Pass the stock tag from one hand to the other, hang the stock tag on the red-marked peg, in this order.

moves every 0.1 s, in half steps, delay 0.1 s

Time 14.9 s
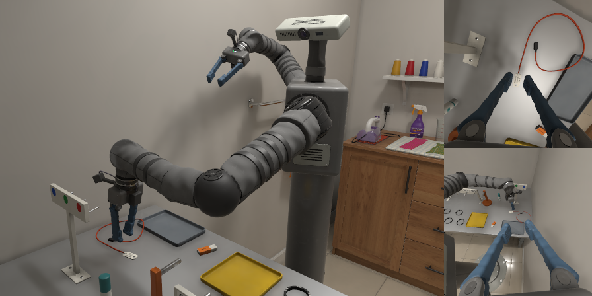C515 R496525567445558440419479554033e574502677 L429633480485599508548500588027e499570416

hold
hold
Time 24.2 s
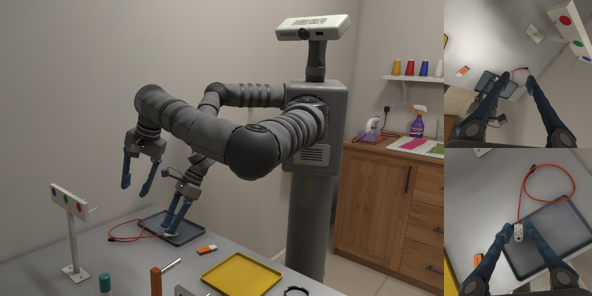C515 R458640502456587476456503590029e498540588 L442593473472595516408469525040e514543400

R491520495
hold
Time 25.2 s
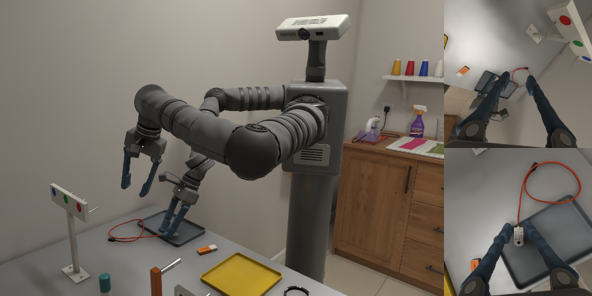C515 R457643501457586475456504590029e498545589 L442593473472595516408469525040e514543400

hold
hold
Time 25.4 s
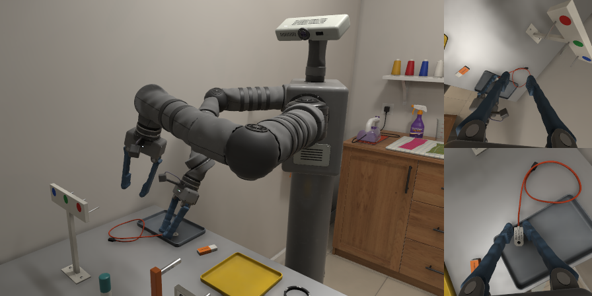C515 R457644501457587475456504590021e498546588 L442593473472595516408469525040e514543400

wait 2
R499492499500502500500
R499482499499504499500
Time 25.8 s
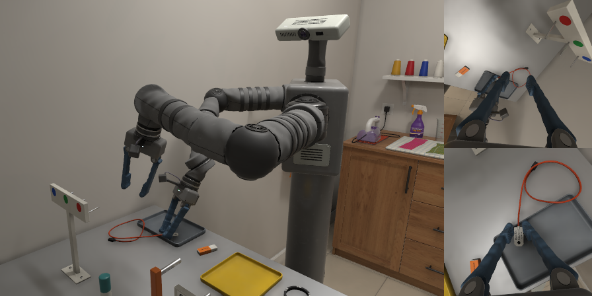C515 R457644501457587475456504590020e498546588 L442593473472595516408469525040e514543400

R498468496496510496500
R498460496491516492500
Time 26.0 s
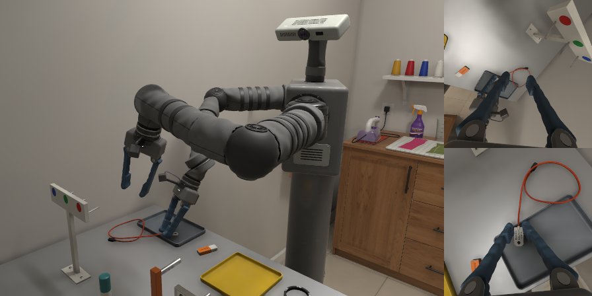C515 R457643501457587475457504590020e498545588 L442593473472595516408469525040e514543400

R496456493487522488500
R493454490482528484500
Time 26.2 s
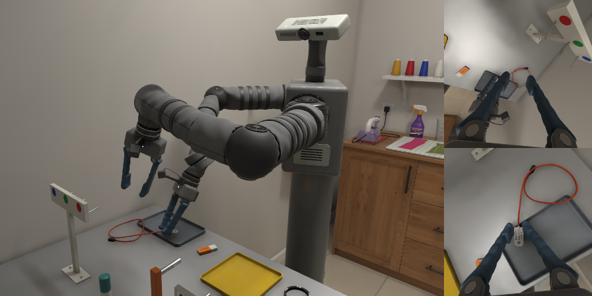C515 R457640500457587475460507592020e498544589 L442593473472595516408469525040e514543400

R491456486481532482500
R491458486480534481500
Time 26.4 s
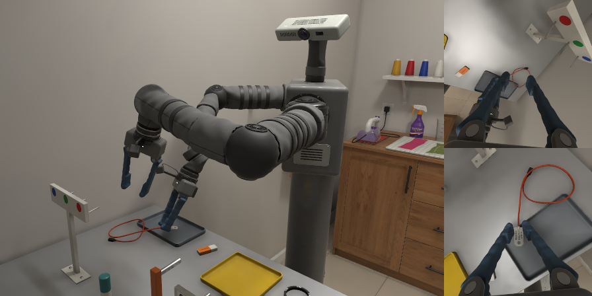C515 R456636500459588474468512594020e498543590 L442593473472595516408469525040e514543400

R491464483480536481500
R488468483478536482500
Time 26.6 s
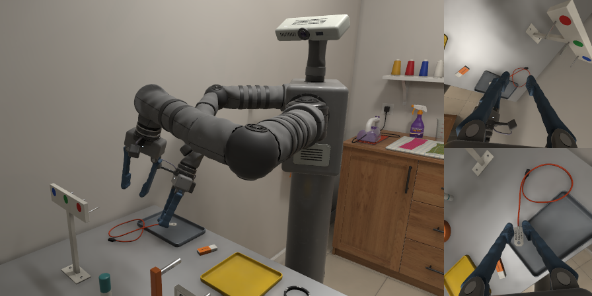C515 R456632498461588473478519596020e498543591 L442593473472595516408469525040e514543400

R487478479478536482500
R485484478478536482500
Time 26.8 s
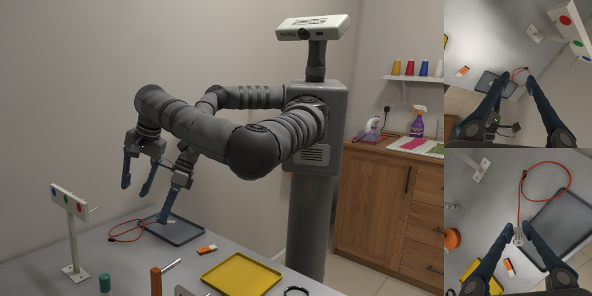C515 R455629497463589472489526596020e498544592 L442593473472595516408469525040e514543400

R485490475478536482500 L500502500501498501500
R484492474478536482500 L503506500503496503500
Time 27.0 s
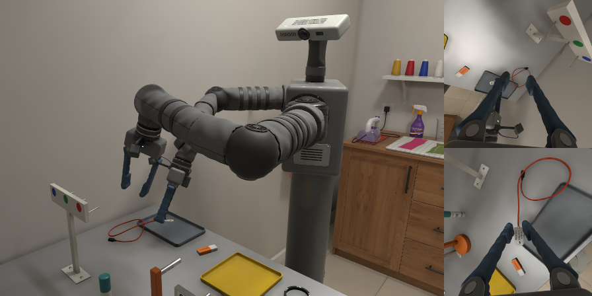C515 R453628495465589470501532595020e498546592 L442593473472595516408469525040e514543400

R484494474478534482500 L506512497506492503500
R482492475478536482500 L507518496509488503500
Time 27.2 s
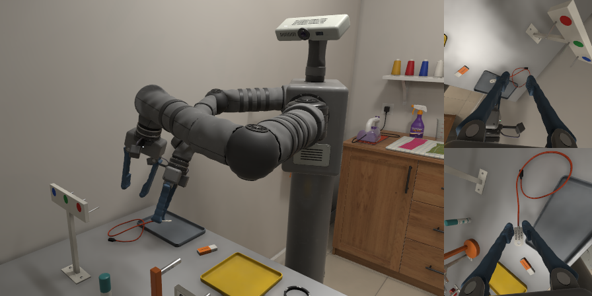C515 R452627493467589468512537592020e498548591 L442593473471594516408468524040e515543399

R484494477480536481500 L511524494513482501500
R484492474480536481500 L513530495513480501500
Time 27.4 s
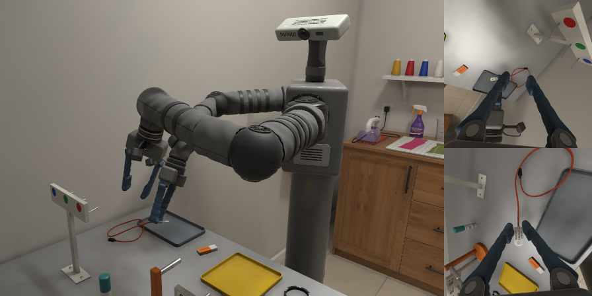C515 R451627491468589466523542588020e498550590 L442594472470594517408467521040e516544399

R484494474478536482500 L514534494514478502500
R484492474478536482500 L514536494517478502500
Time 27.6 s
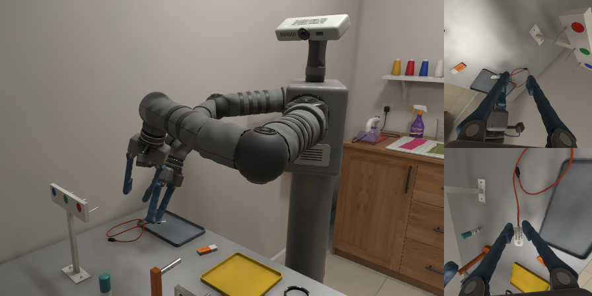C515 R449626489470588464535545582020e498552589 L443597472469593519407466514040e519544397

R484494474478536482500 L515536492517478502500
R484492474478536482500 L514536491517478502500
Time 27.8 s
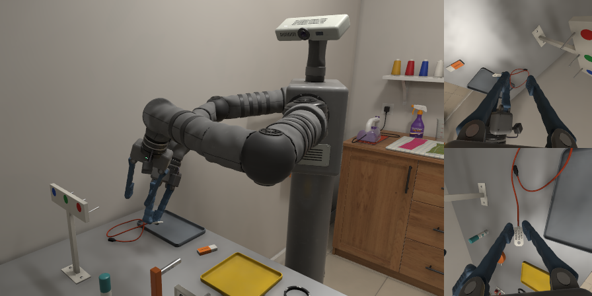C515 R448625487470588462546548575020e499554588 L444600472467592521407465507040e522544396

R482494475478536482500 L514534491516478504500
R482494475478536482500 L514532491516478504500
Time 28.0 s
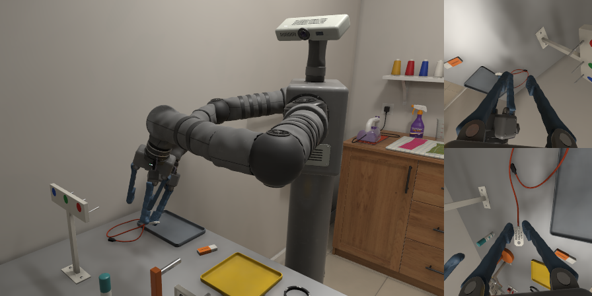C515 R447625484471587460556549567020e499556586 L446603471465591523407464499040e525545394

R484492474478536482500 L512530492514480502500
R484492474478536482500 L511526494513482501500
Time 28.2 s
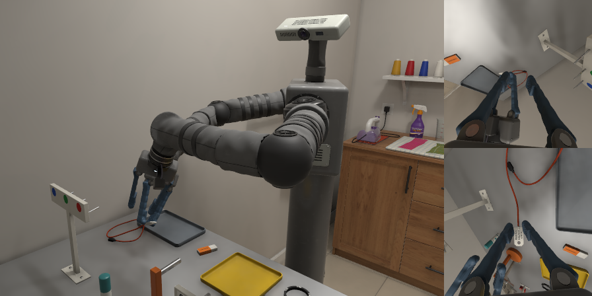C515 R445624482471586457565550557020e499558585 L447606470462589525407463491040e529544393

R482492475478534482500 L508520497510486501500
R484494477481532482500
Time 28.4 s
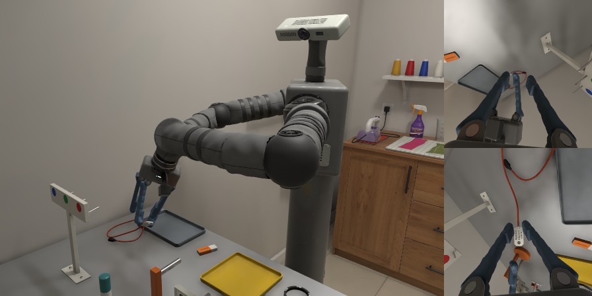C515 R444623480471585455573550547020e500560584 L448608470460588526408463485040e531544392

R487496482485526486500 L504508498504496501500
R491496486490518490500
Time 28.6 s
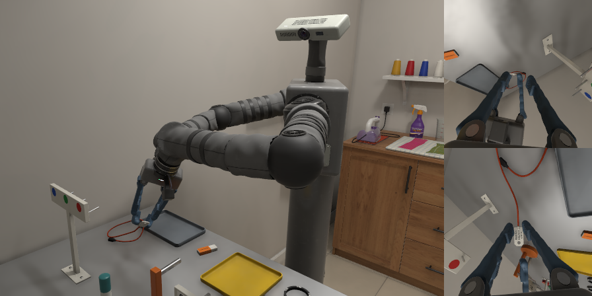C515 R443623478472584453580548537020e500562582 L448609469459587527409463481040e533544392

R496498493493510496500
R498498496496506499500
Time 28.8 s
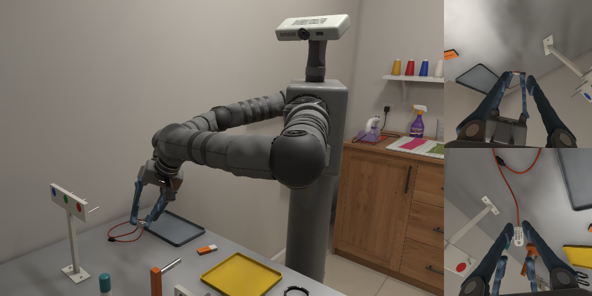C515 R442623477471583452583546530020e501563581 L448610469459587527409463480040e533544392

R499500499
R499500499499502499500
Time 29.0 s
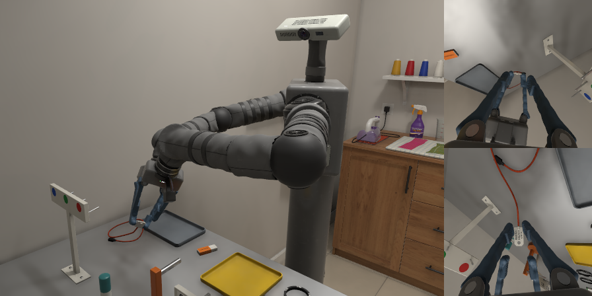C515 R441623476471582451584546528020e501563581 L449610469459587528409463480040e533544392

hold
R500500500
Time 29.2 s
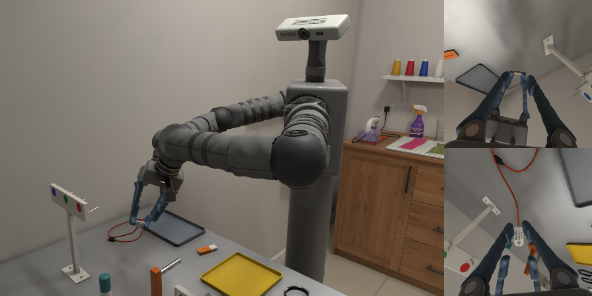C515 R441623476471582451585546527020e501563581 L449610469459587528409463480040e533544392

hold
hold
L496506502501498501497
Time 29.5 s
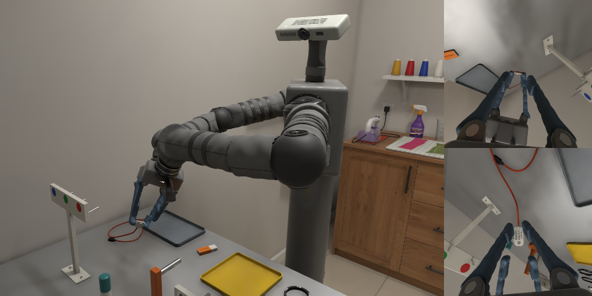C515 R441623476471582451585546527020e501563581 L449610469459587528409463480040e533544392

L494512503502498504493
L490524505503498506500
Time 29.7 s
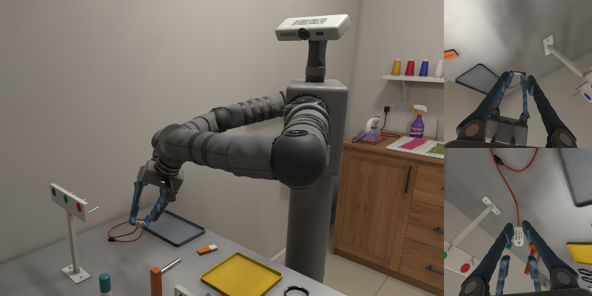C515 R441623476471582451585546527020e501563581 L448610469459587528409463480040e533544392

L488530508502496507494
L486534509503496506500
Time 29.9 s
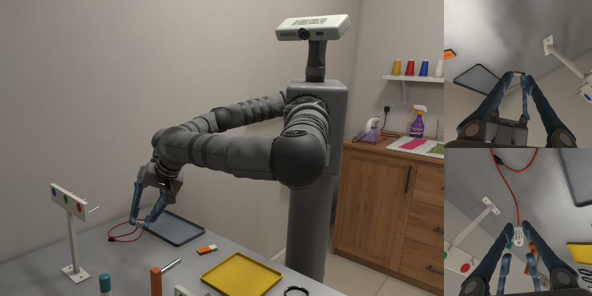C515 R441623476471582451585546527020e501563581 L448611470457586528410462479033e533544392

L486530509
L490524507502500504500
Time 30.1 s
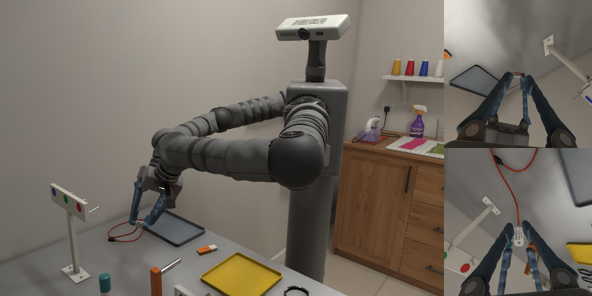C515 R441623476471582451585546527020e501563581 L446614470455585528411460478032e532545392

L492516506500500503500
hold
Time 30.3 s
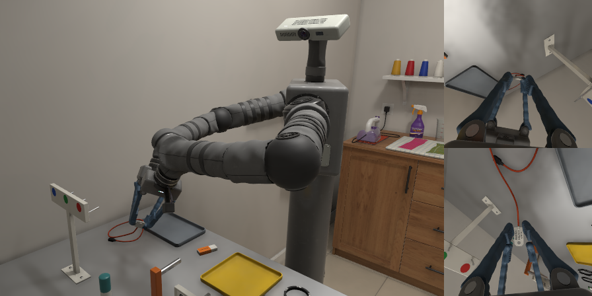C515 R441623476471582451585546527020e501563581 L445616471455584528411460477032e531545392

hold
hold
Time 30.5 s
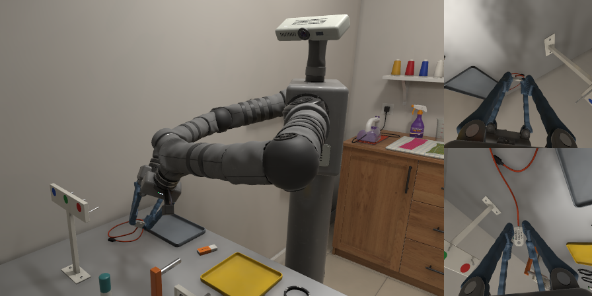C515 R441623476471582451585546527020e501563581 L445617471454584528412459477032e530546393

L500500500500500500468
hold
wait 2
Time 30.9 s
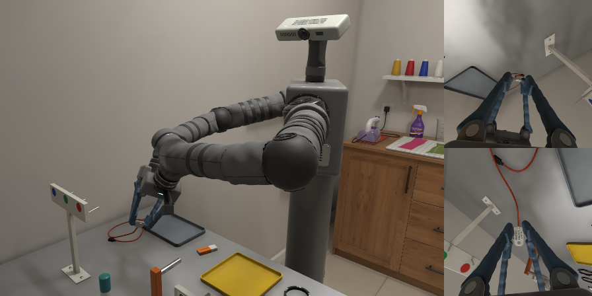C515 R441623476471582451585546527020e501563581 L445617471454584528412459477032e530546393

hold
L500500500
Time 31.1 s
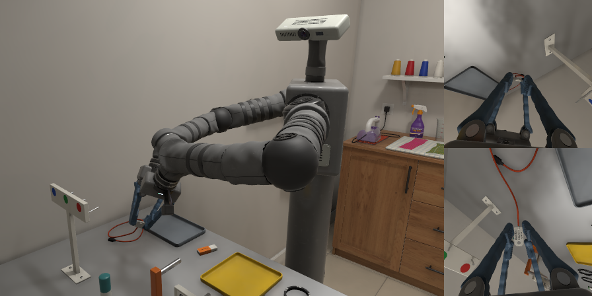C515 R441622476471582451585546527020e501563581 L445618472454584528412459477021e530546393

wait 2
R500500500500500500516
hold
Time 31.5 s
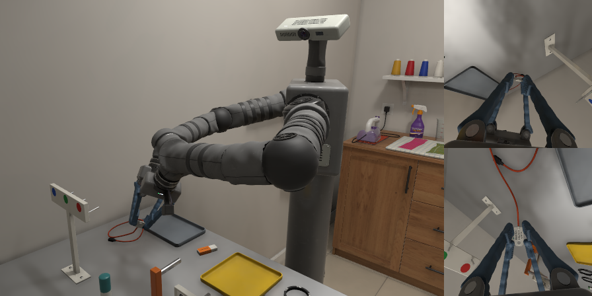C515 R441622476471582451585546527020e501563581 L445618472454584528412459477021e530546393

hold
hold
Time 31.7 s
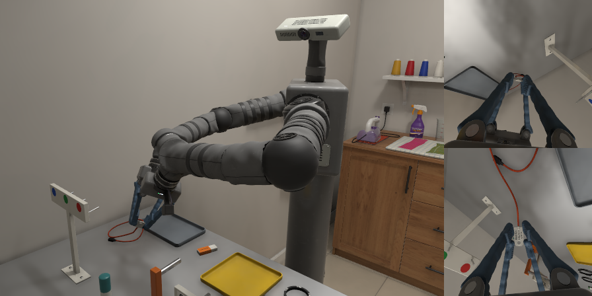C515 R441622476471582451585546527025e501563581 L445618471454584528412459477021e530546393

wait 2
R503496506
R506488514
